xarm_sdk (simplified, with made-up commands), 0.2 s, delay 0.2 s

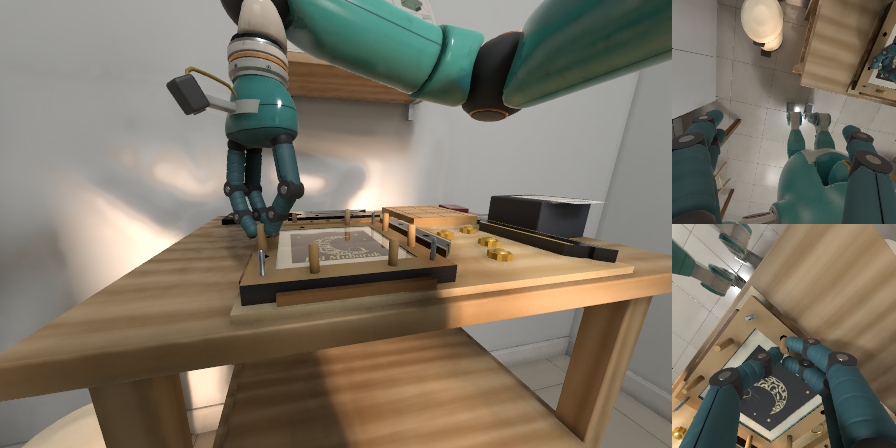R 445 -53 869, -6 3 -100, 82 58 -3, 0, tips 0 -9 145, 12 10 147, -12 5 145. L 360 192 1069, 0 0 -100, 0 -100 0, 126, tips 0 75 145, 12 -74 147, -12 -74 147. Base. Camera 178 -34 926, 91 -36 -22, -37 -93 0
right.set_servo_cartesian([444.5, -53.0, 868.6, -178.2, -3.3, 125.0])
right.set_gripper_position(0)
right.move_thumb(0.0, -9.1, 145.1)
right.move_index(11.5, 10.3, 147.3)
right.move_middle(-11.5, 4.5, 144.6)
left.set_servo_cartesian([359.6, 192.3, 1069.4, 180.0, 0.0, 0.0])
left.set_gripper_position(850)
left.move_thumb(0.0, 75.1, 145.4)
left.move_index(11.5, -74.0, 146.6)
left.move_middle(-11.5, -74.0, 146.6)
base.move(0.0, 0.0, 0.0)

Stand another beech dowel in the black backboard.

right.set_servo_cartesian([444.0, -53.6, 859.2, -178.2, -3.3, 125.0])
right.set_gripper_position(4)
right.move_thumb(0.0, -5.2, 143.4)
right.move_index(11.5, 4.0, 145.0)
right.move_middle(-11.5, 4.9, 145.0)
left.set_servo_cartesian([359.4, 191.9, 1069.7, 180.0, 0.0, 0.0])
